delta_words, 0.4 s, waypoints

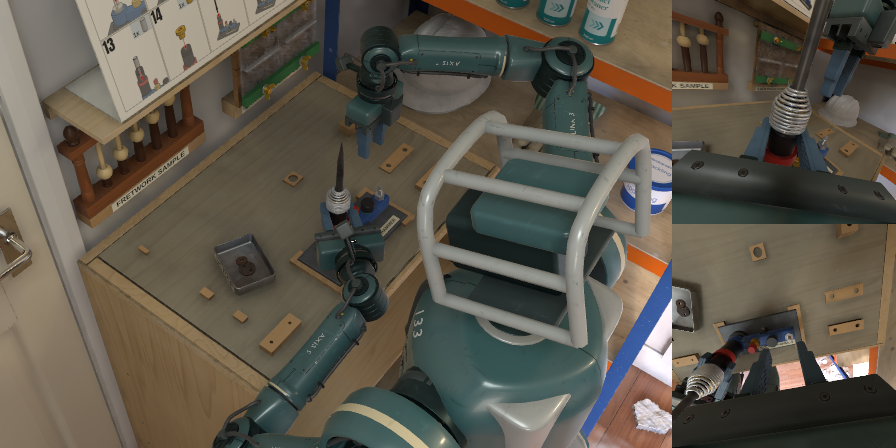R 103 1027 1069, 1 100 -1, 60 0 80, 36. L 42 1075 953, -22 9 97, 98 0 22, 35. Base. Camera 2101, 3 76 65, 100 -4 0

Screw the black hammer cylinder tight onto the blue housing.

R down 1 away 1 tipaway 0 L right 7 away 1 cw 39 close 9 B500500500
